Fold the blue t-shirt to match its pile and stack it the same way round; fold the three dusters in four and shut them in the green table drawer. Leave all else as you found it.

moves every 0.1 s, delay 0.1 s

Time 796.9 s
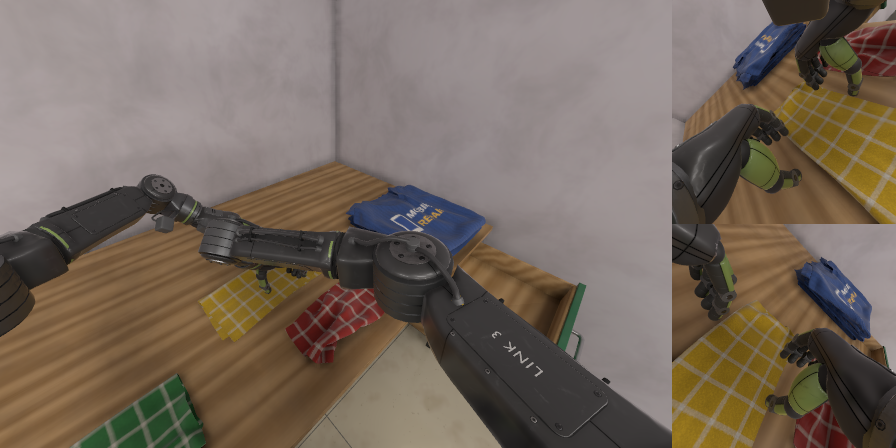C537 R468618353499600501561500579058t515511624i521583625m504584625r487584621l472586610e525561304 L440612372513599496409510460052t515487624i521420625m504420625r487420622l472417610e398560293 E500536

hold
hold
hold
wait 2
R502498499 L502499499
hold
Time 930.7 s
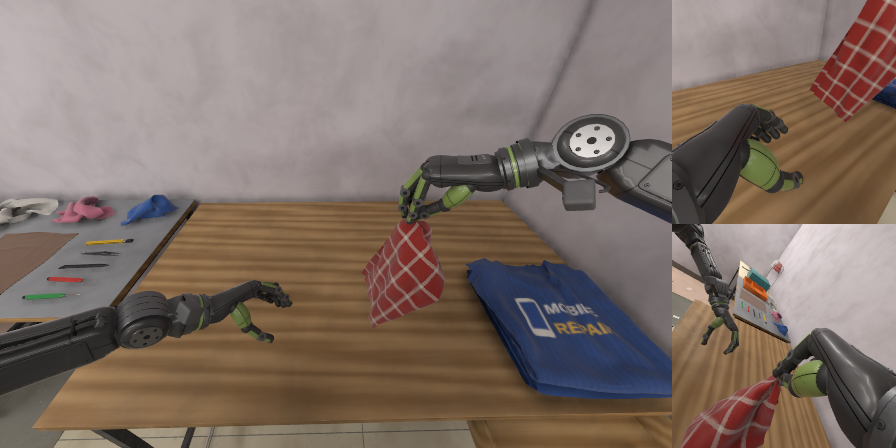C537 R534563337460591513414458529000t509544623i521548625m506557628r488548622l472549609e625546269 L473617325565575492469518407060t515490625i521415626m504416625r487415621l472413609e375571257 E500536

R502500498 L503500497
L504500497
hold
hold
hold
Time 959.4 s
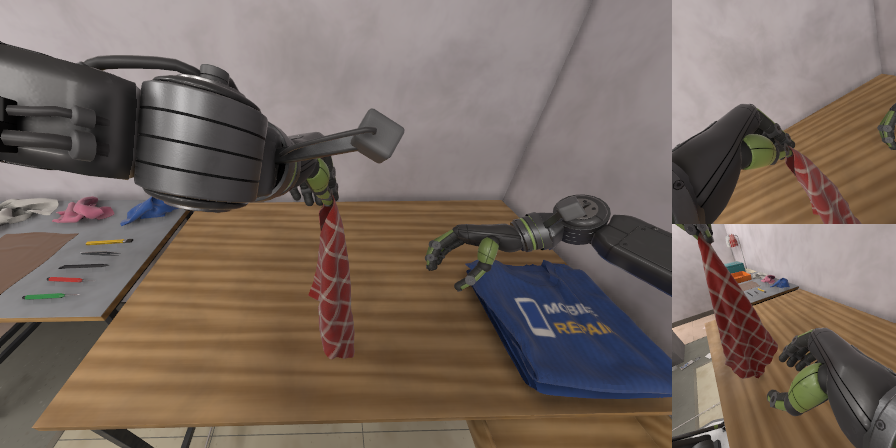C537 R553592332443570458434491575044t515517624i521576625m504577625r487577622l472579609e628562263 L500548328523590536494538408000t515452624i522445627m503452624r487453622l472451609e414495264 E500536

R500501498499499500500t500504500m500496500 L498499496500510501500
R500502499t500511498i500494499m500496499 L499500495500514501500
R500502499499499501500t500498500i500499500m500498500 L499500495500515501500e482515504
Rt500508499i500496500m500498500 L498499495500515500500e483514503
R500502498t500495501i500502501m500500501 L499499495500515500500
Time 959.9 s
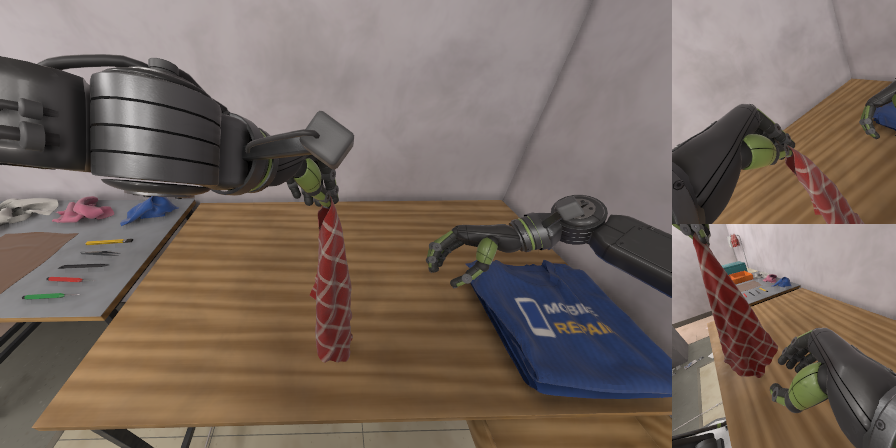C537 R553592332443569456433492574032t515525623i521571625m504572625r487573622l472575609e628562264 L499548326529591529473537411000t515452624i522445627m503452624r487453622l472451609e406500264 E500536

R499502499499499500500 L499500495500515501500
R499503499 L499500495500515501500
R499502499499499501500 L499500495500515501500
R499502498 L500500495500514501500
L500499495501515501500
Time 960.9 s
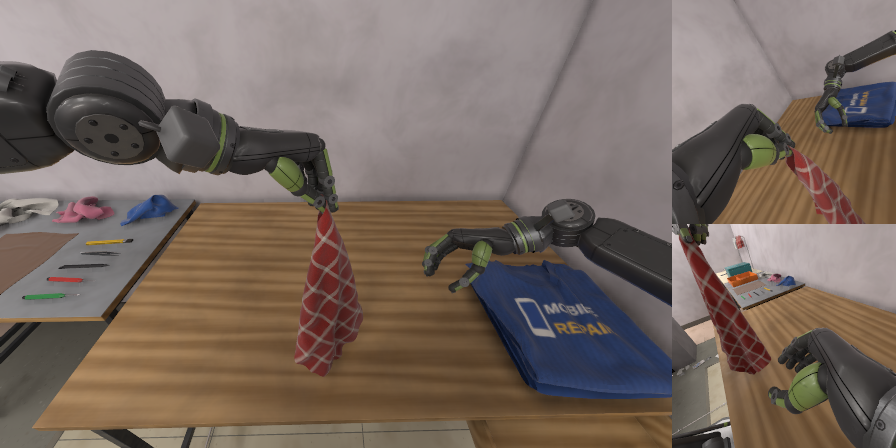C537 R551595332442566452431493572036t515522624i521573625m504573626r487573622l472575609e627564266 L498547322538592511430536439000t515452624i522445627m503452624r487453622l472451609e393516268 E500536

R497503499498499501500 L501500495501515501500
R496503499498499501500 L502500495501515501500
R496503499498499501500 L503501495501515501500
R495504499498499501500 L503501494501515501500
R494504498498499501500 L503500494501515501500e509514518
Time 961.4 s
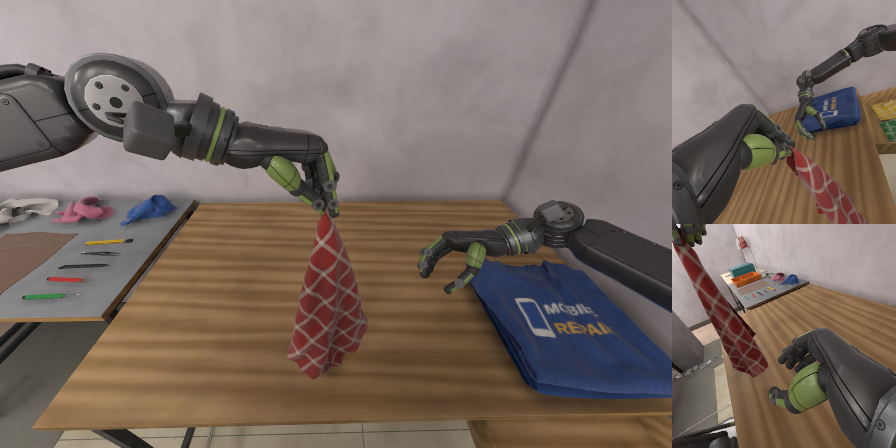C537 R549596332442563448430494571036t515522624i521573625m504573626r487573622l472575609e626565268 L499547319539592501415536461000t515451624i523445627m503452624r487453622l472451609e392526275 E500536

R493503498498499501500 L503500495501515501500e510513518
R493503498498499502500 L503500495501515501500e512513519
R494503499498499502500 L503500495501515500500e513513519
R494503499498499501500 L503500495501515500500
R494502499498499501500 L504500495501515501500
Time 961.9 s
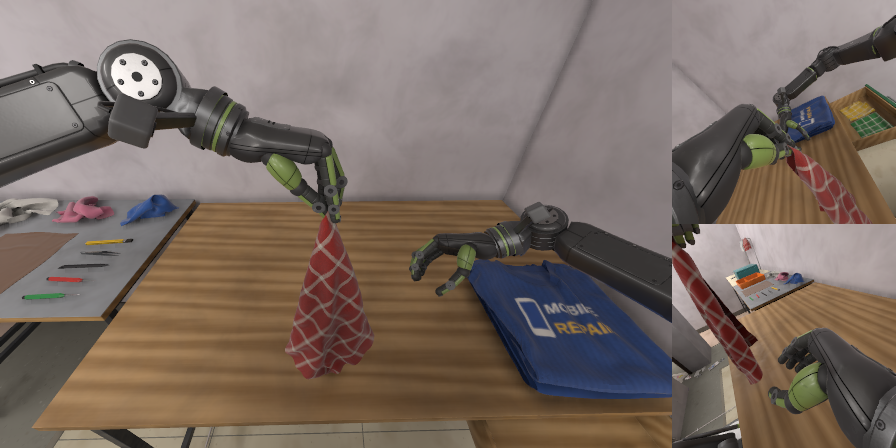C537 R545597332442560445429495570036t515522624i521573625m504573626r487573622l472575609e624566271 L500547317537593492408536487000t515451624i523445627m502452624r487453622l472451609e395531282 E500536

R494503499498499501500 L503500495501515501500
R494502498498499501500 L503500495501515501500
R495502498 L503500495501515501500
R496502498499500501500 L503500495501515501500e520513519
R495502498499500501500 L503500495501515501500e521515519
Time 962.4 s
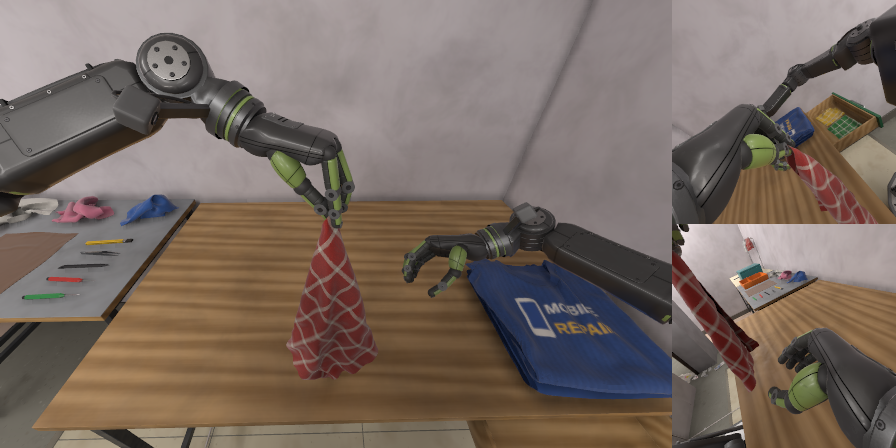C537 R542598332442557442428497569036t515522624i521573625m504573626r487573622l472575609e622568273 L501547315532593484407534513000t515451624i523445627m502451624r487453622l472451609e402535289 E500536

R495501498498500500500 L502500495502515501500e522514518
R495501498 L502500495502515501500e523513517
R496501498499500500500 L502500495501514500500
R496502498499500501500 L503500495501514500500
R496502498499500501500 L503500495501515501500e526508514
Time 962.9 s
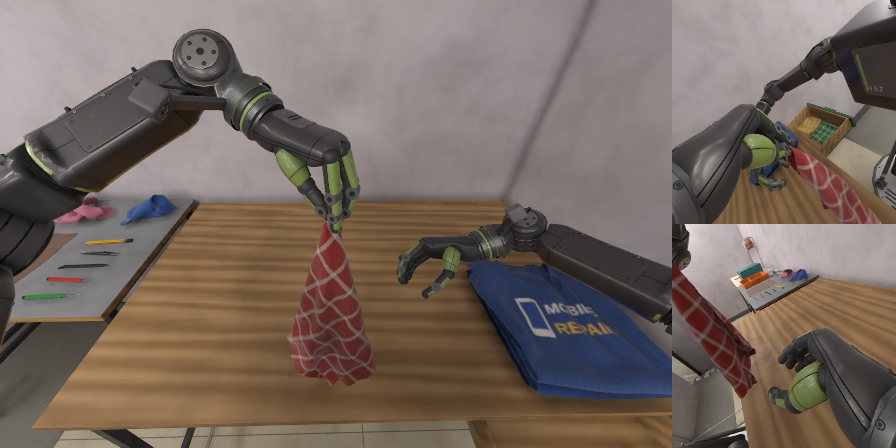C537 R539599331442555440428498569036t515522624i521573625m504573626r487573622l472575609e621568274 L501547313527594478414533539000t515450624i523445627m502451624r487453622l472451609e410541296 E500536

R495501498499500500500 L503499495502515501500e529509515
R496500498498500500500 L502500495502515501500
R496500498 L502500495501515501500
R497501498 L502500495501512500500
R497501498 L501500496501508500500
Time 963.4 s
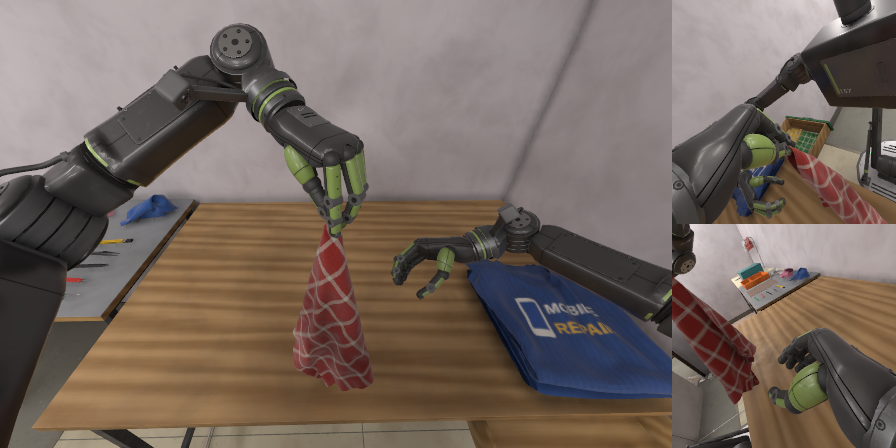C537 R537599331441553439428500569036t515522624i521573625m504573626r487573622l472575609e620569275 L502546311519595474428531562000t514450624i523445627m502451624r487453622l472451609e421543302 E500536

L500500497500504500500
L501500497500502500500
hold
R501500498
hold
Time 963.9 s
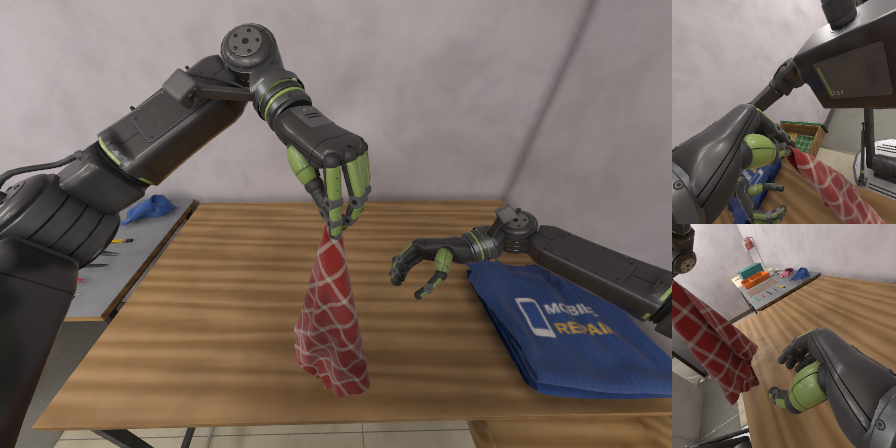C537 R536600331441553439428500569036t515522624i521573625m504573626r487573622l472575609e620569276 L502546310518595474431531566000t514450624i523445627m502451624r487453622l472451609e424543303 E500536

hold
hold
hold
hold
hold
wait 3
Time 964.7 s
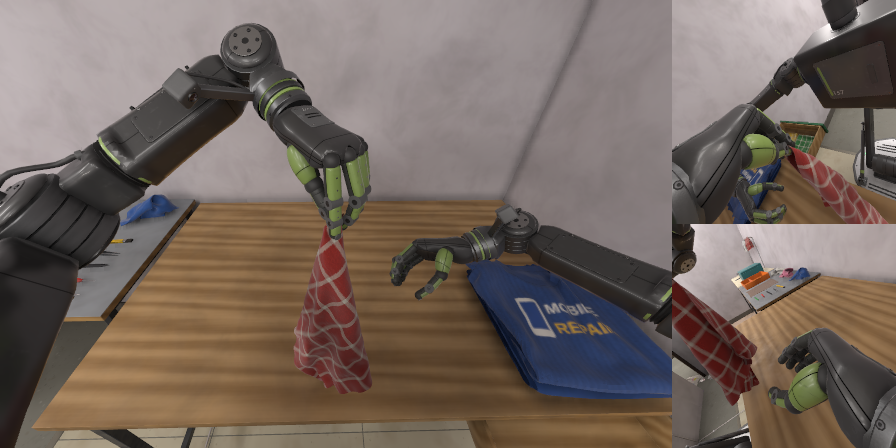C537 R536600331441553439428500569036t515522624i521573625m504573626r487573622l472575609e620569276 L502546310518595474431531566000t514450624i523445627m502451624r487453622l472451609e424543303 E500536

hold
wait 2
R499500497500503501500i500499500m500499500r500496500l500495500
R499500495500506502500t500509499i500495499m500497499
R498501492501509503500t500504500i500496500m500496500 L500500498
R497501491502512504500t500510498i500495499m500497499
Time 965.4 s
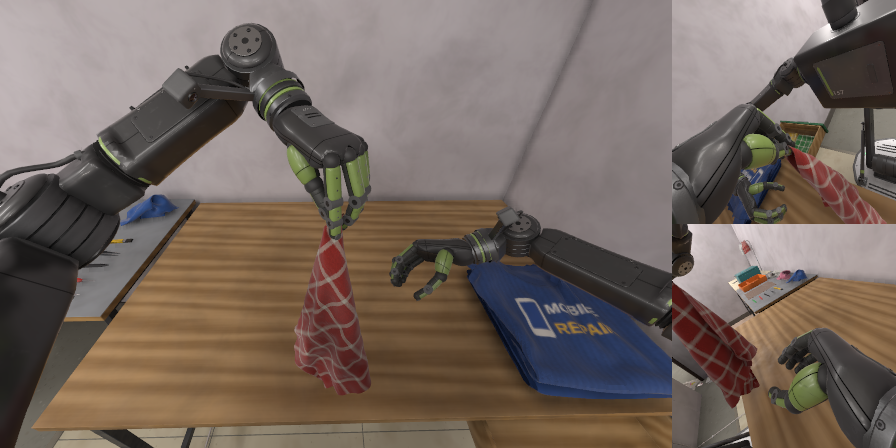C537 R536599330438552441431499572033t515523624i521571625m504571625r487570622l472572609e621569273 L502546310518595474431531566000t514450624i523445627m502451624r487453622l472451609e424543302 E500536

R496502490502513504500t500498500i500501500m501500500
R495502490501513504500t500508498i500496499m500498499
R494502490501514504500t500496501i500501500m500500501
R494503490502514504500
R494503489502513504500i500502501
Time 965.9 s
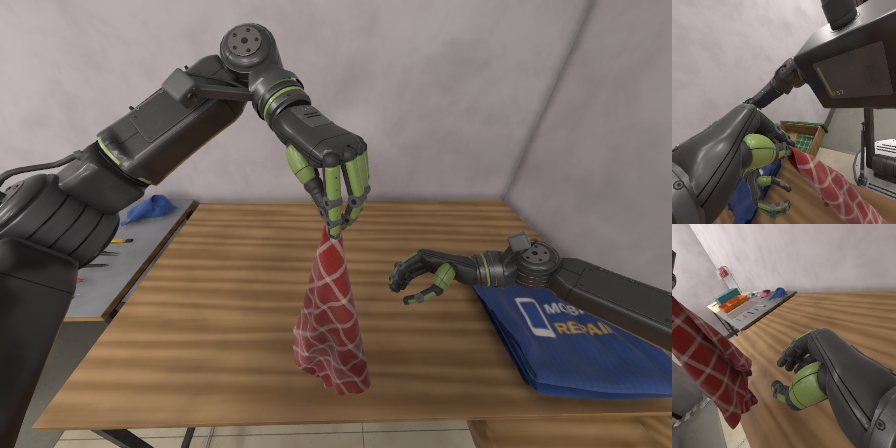C537 R532600327423549459450493586022t515531623i521566624m504568625r487569622l472571609e628570263 L502546311518595474431531566000t514450624i523445627m502451624r487453622l472451609e424543303 E500536

R493503489502513504500
R492503489503513504500
R491504488504512504500e501511492
R491504488504512504500e500513493
R490503488504512504500
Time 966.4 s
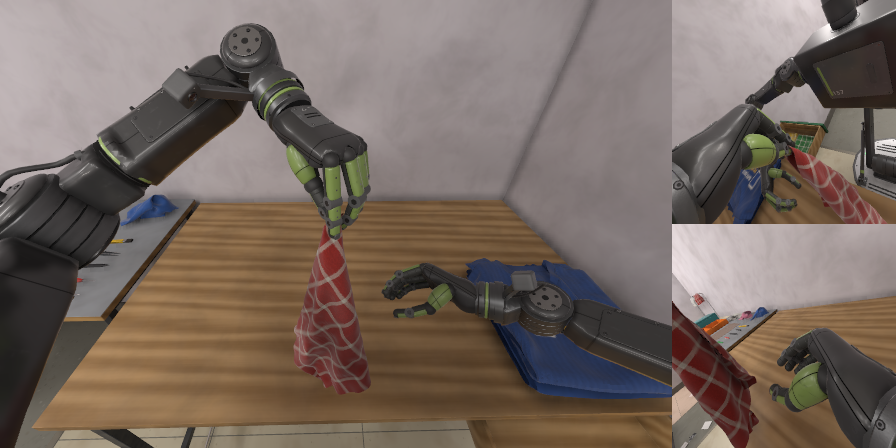C537 R528602323412544482473485595028t515526624i521568625m504569626r487569622l472571609e631571254 L502546311518595474431531566000t514450624i523445627m502451624r487453622l472451609e424543303 E500536

R492502490503510504500
R494502492502507503500
R497502495501504501500
hold
hold
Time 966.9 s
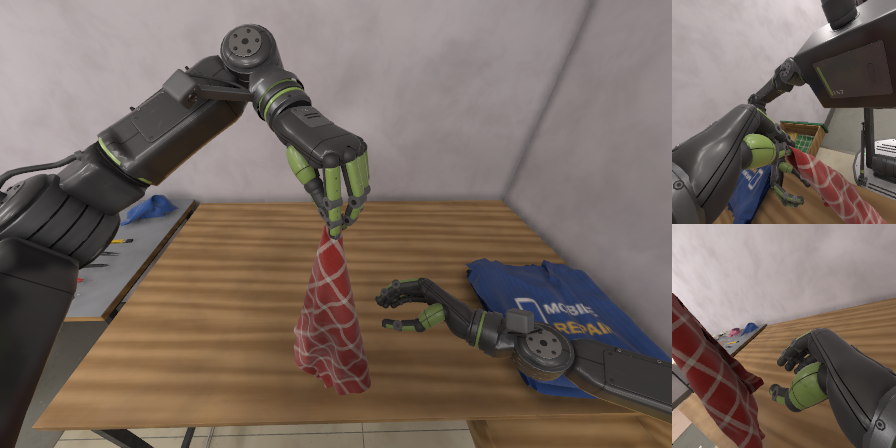C537 R524603319408540498489480597028t515526624i521568625m504569626r487569622l472571609e632573251 L502547311518595474431531566000t514450624i523445627m502451624r487453622l472451609e424543303 E500536

hold
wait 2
R499500499
hold
R500500499
hold
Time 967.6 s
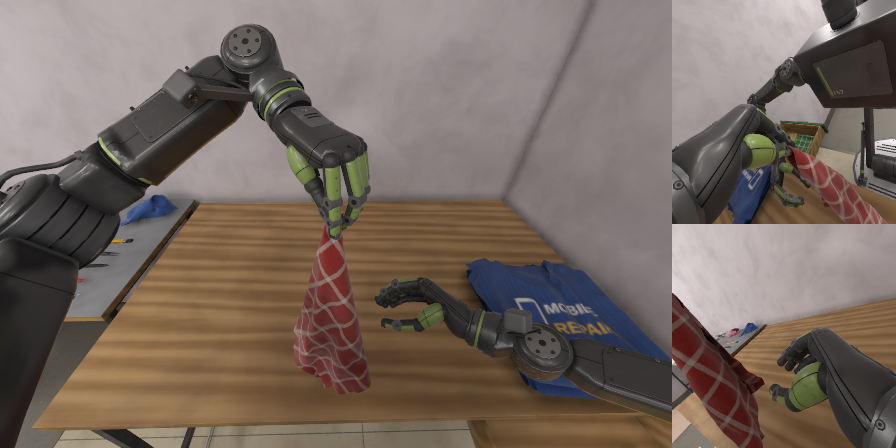C537 R524603319408540498489480597028t515526624i521568625m504569626r487569622l472571609e631572252 L502546311518595474431531566000t514450624i523445627m502451624r487453622l472451609e424543303 E500536

hold
R497501500499498501500t500503500i500498500m500498500r500496500l500496500
R493501501498495501500t501513497i500492498m500495498
R489502501496492502500t500504499i500497499m500498499
R487503502495490502500t501514496i500492498m500495498
R486504501495488502500t500499501i500501501m500500501
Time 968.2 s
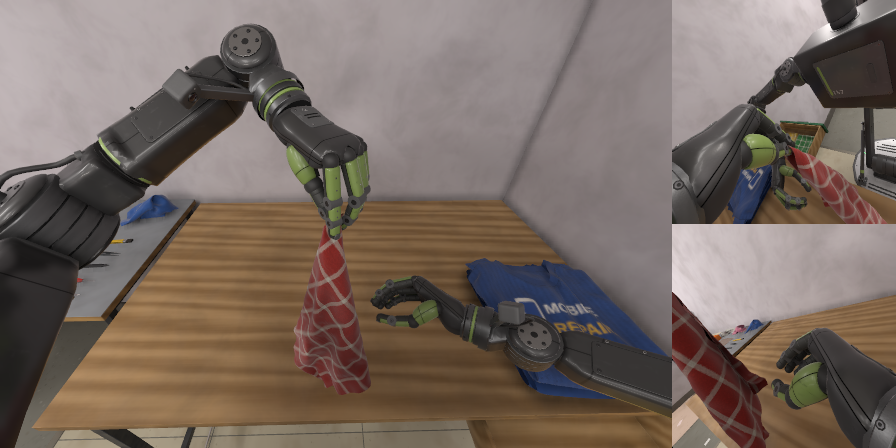C537 R521603320408538491483482597016t516534622i521563624m504565624r487565622l472567609e630575254 L502546311518595474431531566000t514450624i523445627m502451624r487453622l472451609e424543303 E500536

R485503501495489502500t501508498i500496499m500497499
R486504499496492501500t499496502i500502501m500500501
R486504498497494500500t499492502i500503501m500500501
R486504496
R487504493499498500500
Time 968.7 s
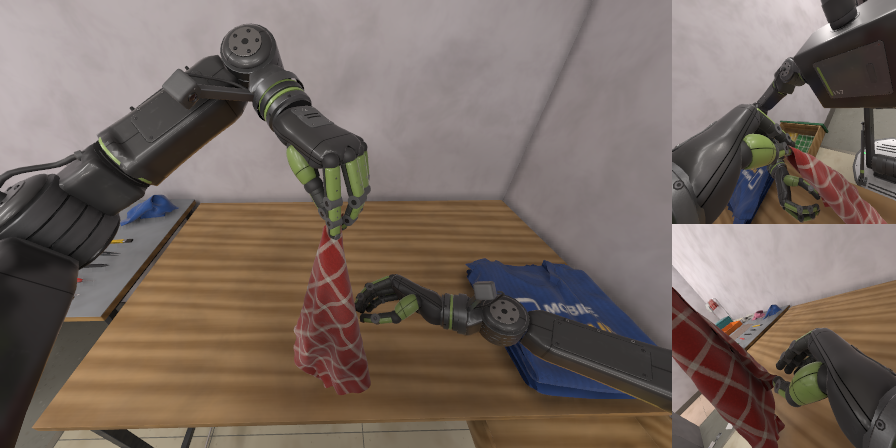C537 R513605320410534472467490594013t516535623i521562625m504564625r487565622l472567609e625581262 L502546311518595474431531566000t514450624i523445627m502451624r487453622l472451609e424543303 E500536

R490504493
R493503494500499500500
R496501496500499500500
hold
hold
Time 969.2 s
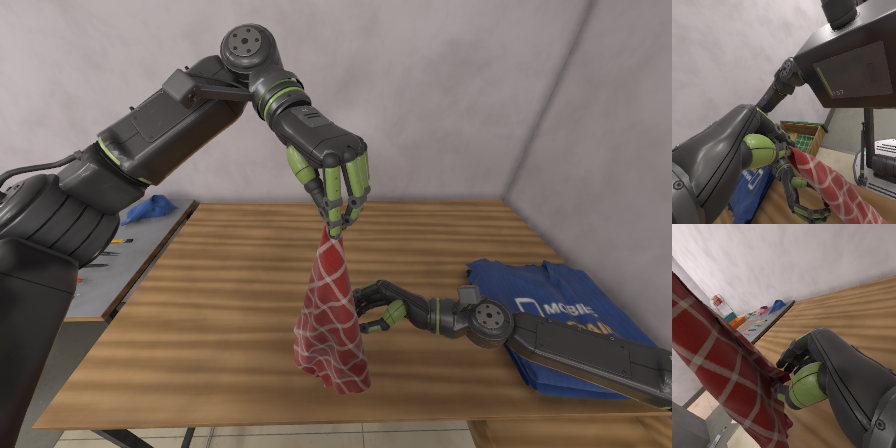C537 R508606317411534469464491593020t515529624i521564625m504564626r487565622l472567609e623581266 L502546311518595474431531566000t514450624i523445627m502451624r487453622l472451609e424543303 E500536

hold
R499501498t500504500i500495500m500494500r500495500l500495500
R497502497
R497501497t500504501i500495500m500494500r500495500l501495500
Rt500503500i500495500m500494499r500495500l501495500
Rt500504500i500495500m500494500r500495500l500495500
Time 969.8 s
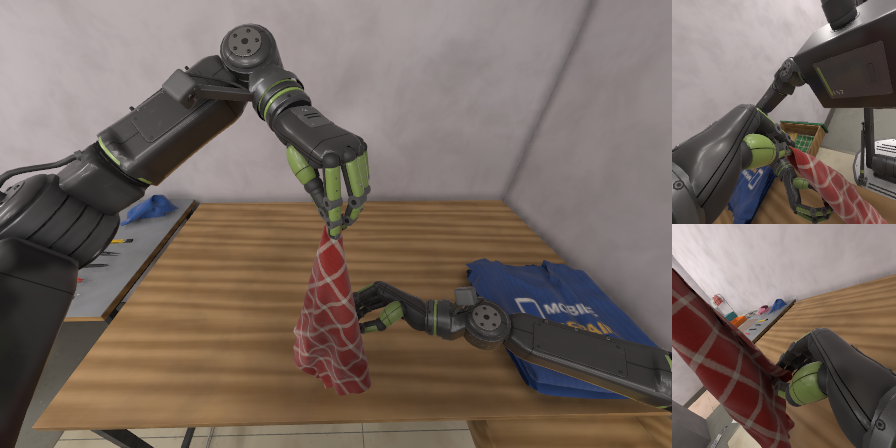C537 R507607317411534469464491593010t515533625i521559625m504557626r487560622l472561609e623582266 L502546311518595474431531566000t514450624i523445627m502451624r487453622l472451609e424543303 E500536

Rt500505500i500495500m500495500r500495500l500496500
Ri500494500m500495500r500495500l500495500
Rt500505500i500494500m500494500r500495500l500495500
Rt500505500i500494499r500495500l500495500
Rt500507499i500494498r500494500l500495500
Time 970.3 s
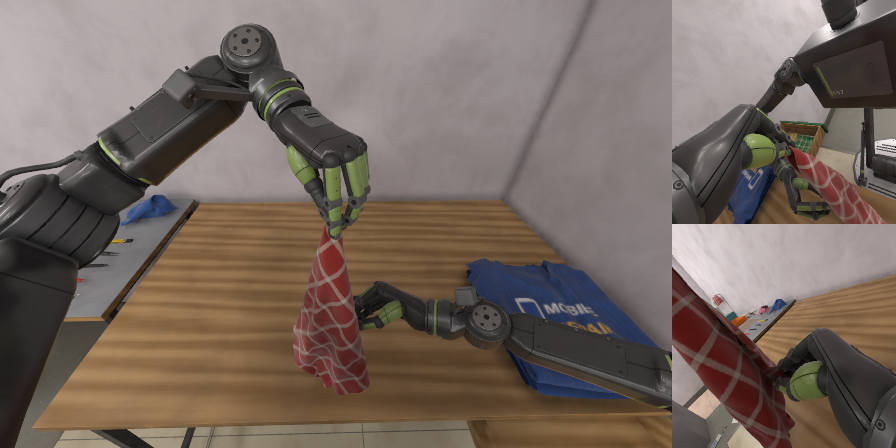C537 R507607317411534469464491593000t515537625i521552626m504550626r487552622l472553609e622582266 L502546311518595474431531566000t514450624i523445627m502451624r487453622l472451609e424543303 E500536

Ri500496499
Rt502520492i499488495m501494496
Rt504534483i498479491m501489494
Rt505543474i497474486m502487492
Rt505541475
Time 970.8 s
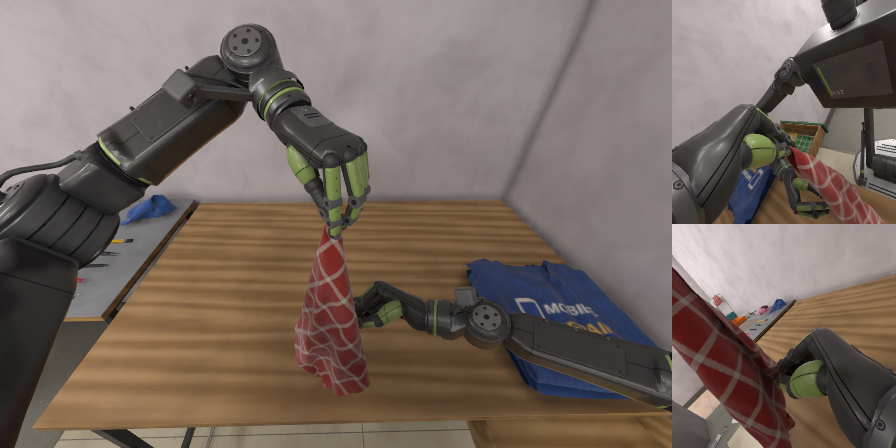C537 R507607317411534469464491593000t515540625i521552626m503545625r487546622l472549609e622582266 L502546311518595474431531566000t514450624i523445627m502451624r487453622l472451609e424543303 E500536

hold
Rm502491495
Rt505539477i497473487
hold
hold
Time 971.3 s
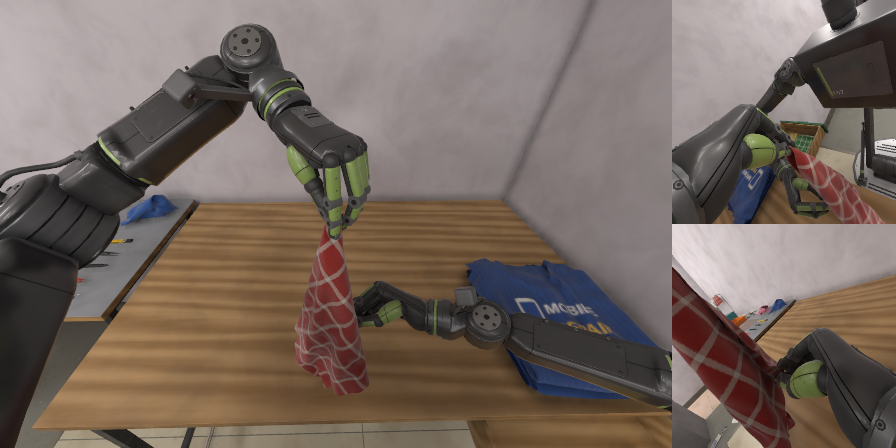C537 R507607317411534469464491593000t516542624i522553626m504545624r487546622l472549609e623582266 L502546311518595474431531566000t514450624i523445627m502451624r487453622l472451609e424543303 E500536

R502499500500500499500i496472486
R506498502501500498500 L500501498501500500500
R511495506502501497500 L498501498
R515493508502501496500 L497502498502500500500
R518491509502500494500 L496502498
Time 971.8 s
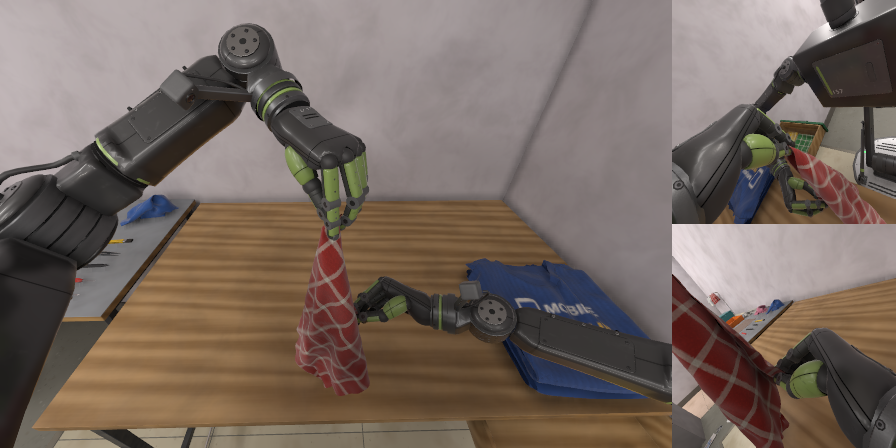C537 R510605319412537470464491593000t516542624i522553626m504545625r487546622l472549609e623579266 L501547311518595475431531566000t514450624i523445627m502451624r487453622l472451609e424543302 E500536

R518490508502500494500 L496503499502501500500
R518489507502501494500 L496504499
R517489505502501494500 L496504499501501499500
R517487504504502493500 L495504499502500499500
R517486503505502492500e503480500 L494505499502500500500
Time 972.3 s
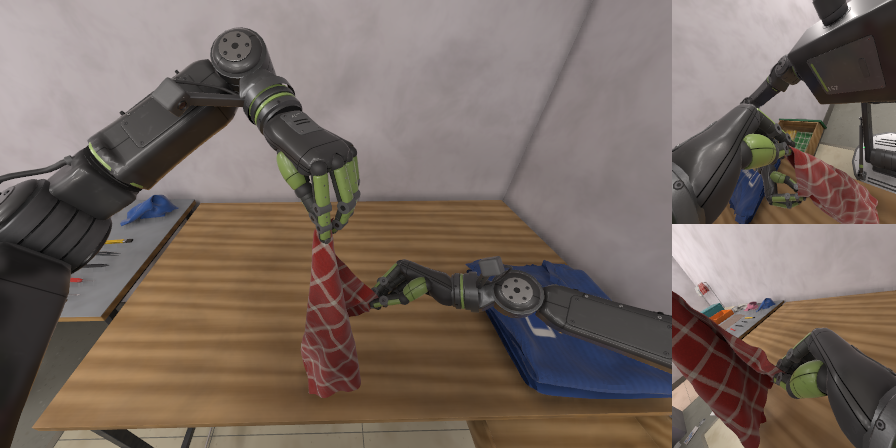C537 R520600324417548472464491593000t516542624i522553626m504545625r487546622l472549609e627570263 L499548311519596477432529567000t514450624i523445627m502451624r487453622l472451609e421544302 E500536

R517485503505502491500 L494506499502501501500
R518485503504502491500 L494507499
R518484502504502491500 L494507499502501500500
R517483501505502491500 L493508500502501500500
R515483501505502490500 L493508500502501501500
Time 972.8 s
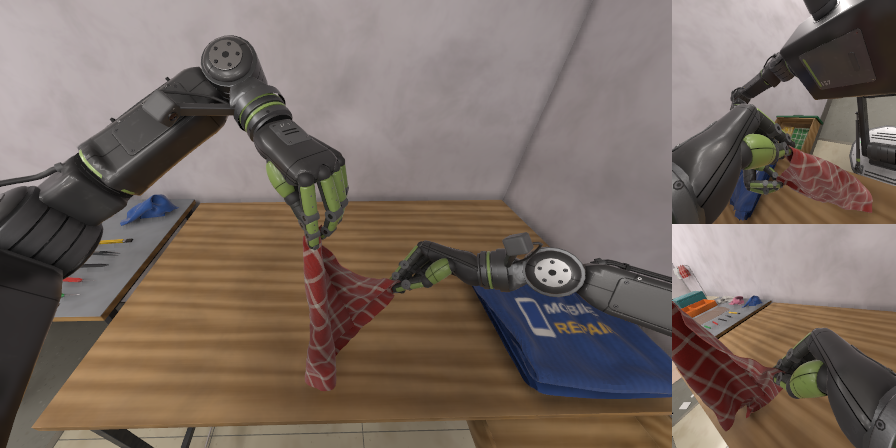C537 R530592327425563481466489593000t516542624i522553626m504545624r487546622l472549609e630560259 L495552312518596480433527569000t514450624i523445627m502451624r487453622l472451609e418546301 E500536

R513483500505502490500 L493508500
R511483499505502491500m501491494 L493508500502501501500
R509482498505502491500 L493508500
R507482498505503491500 L494507499502501501500e498501499
R506482498505503491500 L494507499502501501500
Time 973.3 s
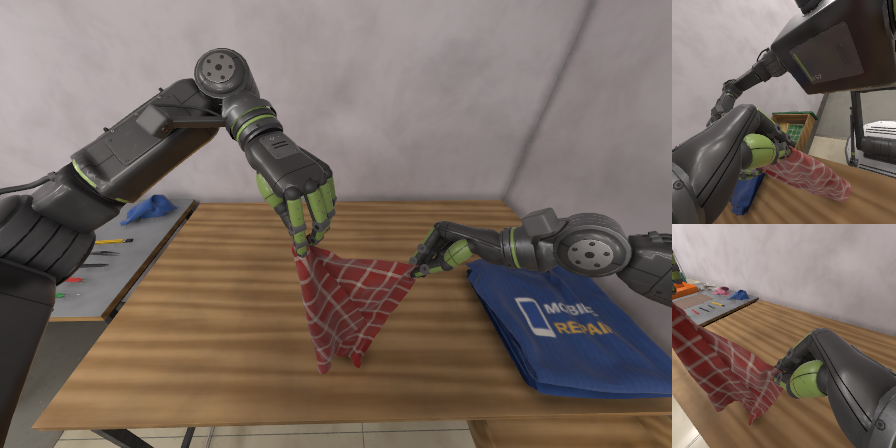C537 R537583328437577490468486594000t516543624i522553626m504544624r487546622l472549609e632555254 L491556313516597482433524570000t514450623i523445627m502451624r487453622l472451609e415548300 E500536

R505482497505503491500 L494506500502501501500
R505482497505504491500 L493508501501501501500
R504481496505504490500 L493508501501501501500
R504481496504504490500 L493507500502501502500
R503480496504504491500 L494507500502501502500
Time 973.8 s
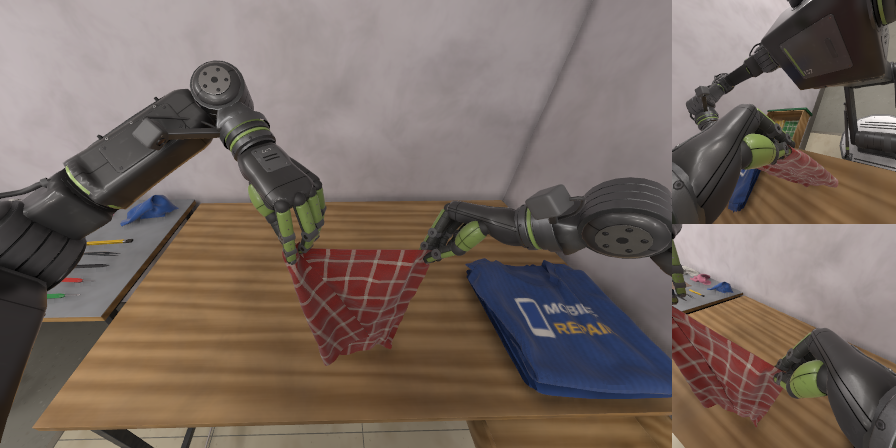C537 R540574327451587502472482594000t516543624i523553627m504544624r487546622l472549609e632550254 L487560314514598485434521572000t514450623i523445627m502451624r487453622l472451609e413549299 E500536

R502480496505503491500 L494507500502501502500
R501483496505503492500e494485510 L494506500
R501487496503502494500e494488510 L495505499501501501500
R501492496502501496500 L498503499
R501497498 L500501499
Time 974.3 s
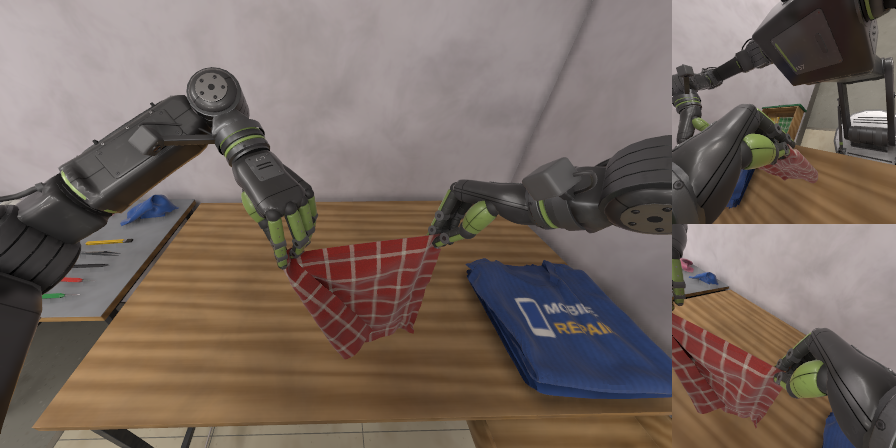C537 R541565326464593510474479594000t516543624i523553627m504544624r487546622l472549609e630544256 L484563315512598487435517574000t514450623i523445627m502451624r487453622l472451609e411550298 E500536

hold
hold
hold
hold
hold
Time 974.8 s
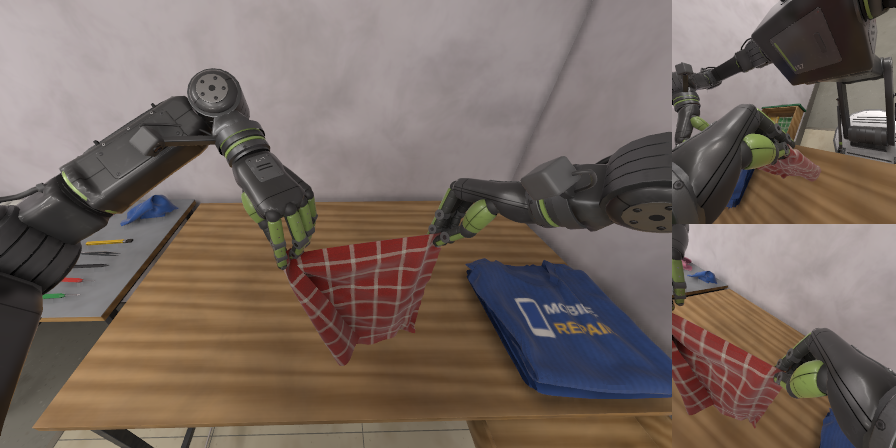C537 R541565326465593511474479594000t516543624i523553627m504544624r487546622l472549609e630544256 L484563315512598487435517574000t514450623i523445627m502451624r487453622l472451609e411550298 E500536

hold
hold
hold
hold
hold
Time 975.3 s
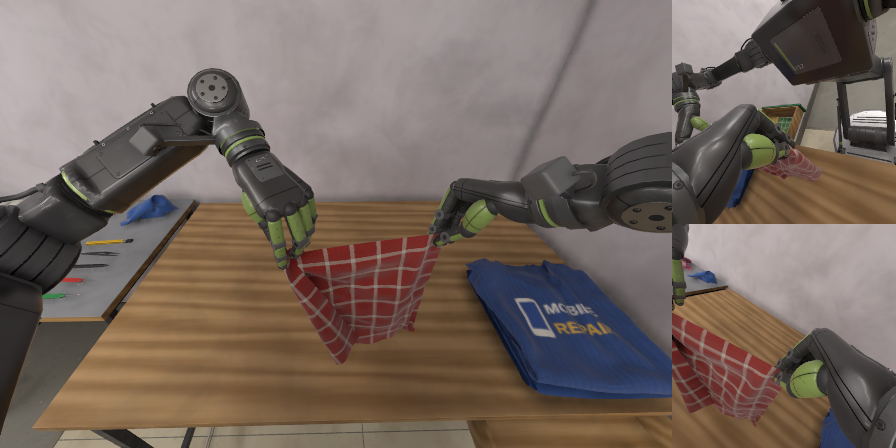C537 R541565326465593511474479594000t516543624i523553627m504544624r487546622l472549609e630544256 L484563315512598487435517574000t514450623i523445627m502451624r487453622l472451609e411550298 E500536

hold
hold
hold
hold
hold
hold
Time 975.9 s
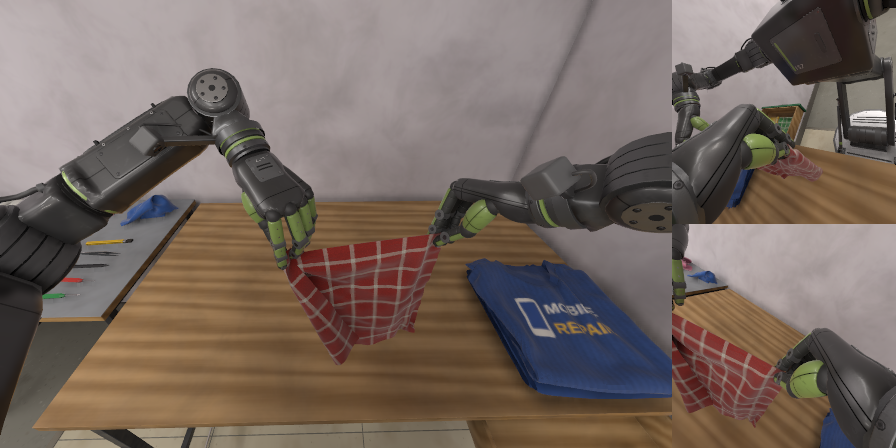C537 R541565326465593511474479594000t516543624i523553627m504544624r487546622l472549609e630544256 L484563315512598487435517574000t514450623i523445627m502451624r487453622l472451609e411550298 E500536

hold
hold
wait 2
L500501498507497497500
L501502498513494494500
L500501499516492493500
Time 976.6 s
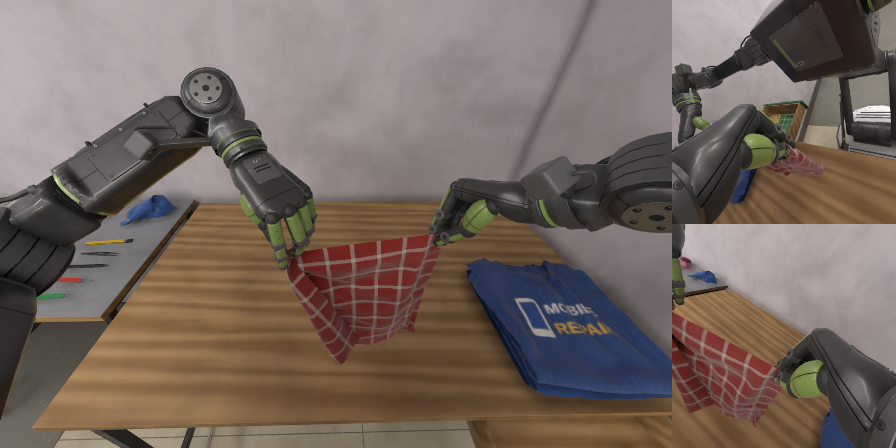C537 R541565326465593511474479594000t516543624i523553627m504544624r487546622l472549609e630544256 L484564315515599494433515573000t514450623i523444627m502451624r487453622l472451609e409550298 E500536

L500501499516492493500
L501501499516493492500
L501500500515493491500e483506488
L501500500515494490500
L501501499515494490500
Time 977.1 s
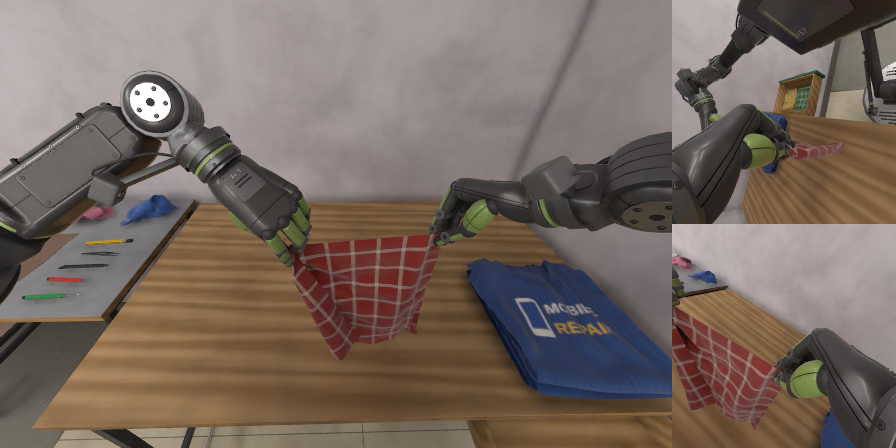C537 R541565326465593511474479594000t516543624i523553627m504544624r487546622l472549609e630544256 L485564317528593524425506566000t515449623i523444627m502451624r487453622l472451609e398552290 E500536

L501502499515494490500
R501500498500501500500 L501502500514494489500
L501502500514494489500
L501502499513494488500
L502502499513494488500e486513482
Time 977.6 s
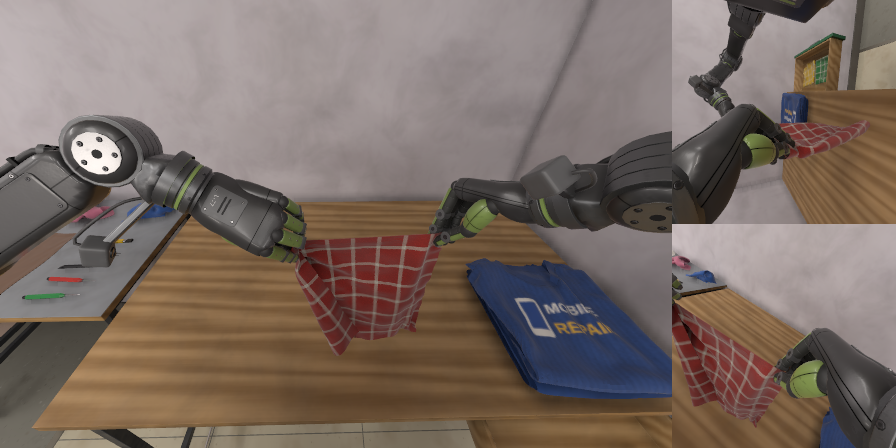C537 R542565326465593511475479594000t516543624i523553627m504544624r487546622l472549609e630544256 L485564319541576551419505558000t515449623i523443627m502451624r487453622l472451609e388558281 E500536

L502502500512494487500
L502502500512495487500
L502502500512495487500
L502502500513496490500
L502502500515497493500
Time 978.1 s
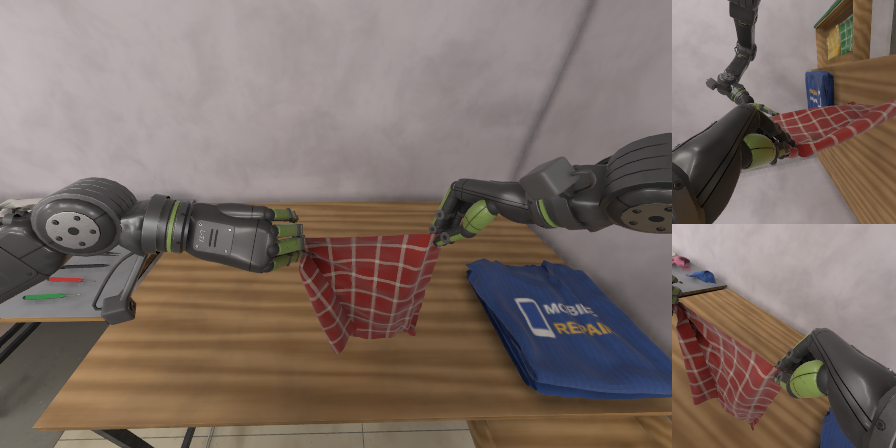C537 R542565326465593511475479594000t516543624i523553627m504544624r487546622l472549609e630544257 L486564320550552570415512551000t515448623i523443628m502451624r487453622l472451609e380565269 E500536

L502503499517498496500
L502503497518499498500
L502502496519500500500
L502502497519500502500
L502503498518500503500e500503499
